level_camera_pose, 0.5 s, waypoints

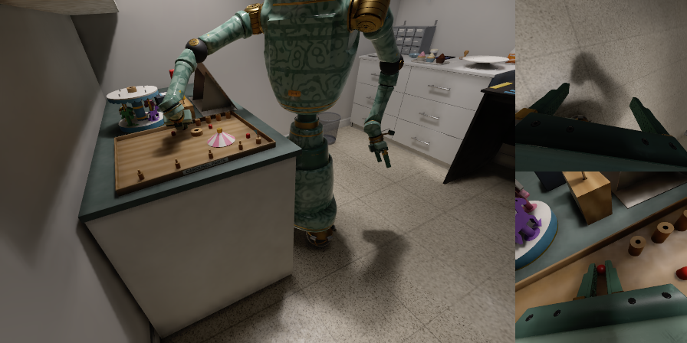R -373 409 1028, -14 66 73, 98 0 19, 16. L 622 691 1061, 33 89 -32, -10 -31 -95, 110. Base. Camera 1233, -4 55 83, 100 6 0
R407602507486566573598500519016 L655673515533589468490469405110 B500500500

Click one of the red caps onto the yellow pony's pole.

R407587507482567572597500525000
